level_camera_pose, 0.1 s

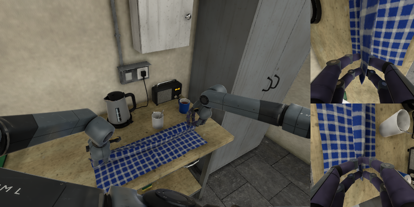R 216 643 719, -29 92 25, -43 -36 82, 0, tips 22 -5 176, 22 7 177, -22 8 176, -22 -10 176. L -290 634 464, -33 91 25, 42 38 -82, 0, tips 22 6 177, 22 -13 176, -22 -8 176, -22 6 177. Camera 748, -1 57 82, 100 2 0
R554661430471592525457464582000t500500500i500500500m500500500r500500500 L427658366467591525542538418000t500500500i500500500m500500500r500500500

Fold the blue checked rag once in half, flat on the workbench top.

R556665426473595518456471585000t500534478i500450463m500453466r500547467 L429664362466590528542541419000t500465477i500549467m500547465r500452463
